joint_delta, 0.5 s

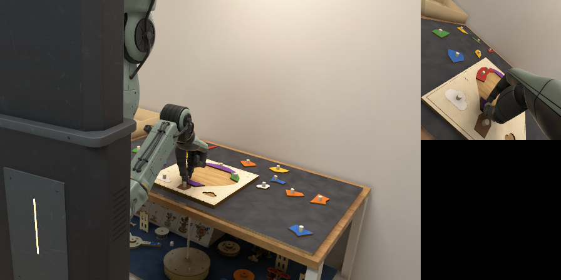R joints 5 -14 140 0 -87 0, 450 -14 49, 4 -1 -100, 100 -8 4, 0, tips 20 42 148, 22 69 150, 8 54 78, -13 51 69. Torso joints 553. Base. Camera -655 -477 579, 89 32 -32, 36 -93 8

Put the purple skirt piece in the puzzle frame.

R498483502499519501500t501505499i501495498m500500500r500499500
